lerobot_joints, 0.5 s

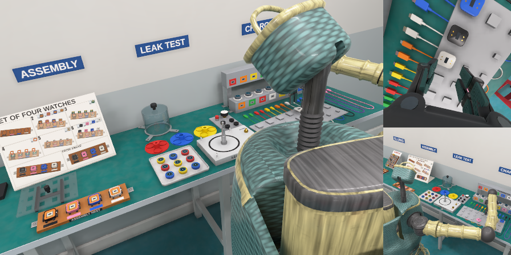R joints 100 57 90 95 96 98 -79, 773 -376 852, -1 0 -100, -89 -46 1, 53. Torso joints 415. Base. Camera -403 283 1459, 87 -8 -49, -15 -98 -11
{"j1.pos": 99.8, "j2.pos": 57.2, "j3.pos": 90.0, "j4.pos": 94.9, "j5.pos": 96.0, "j6.pos": 98.1, "j7.pos": -79.5, "grip.pos": 47, "t1.pos": 414.6, "forward.pos": 0.0, "left.pos": 0.0, "turn_left.pos": 0.0}

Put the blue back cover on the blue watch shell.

{"j1.pos": 99.6, "j2.pos": 58.3, "j3.pos": 87.5, "j4.pos": 82.8, "j5.pos": 94.1, "j6.pos": 96.6, "j7.pos": -86.6, "grip.pos": 47, "t1.pos": 414.6, "forward.pos": 0.0, "left.pos": 0.0, "turn_left.pos": 0.0}
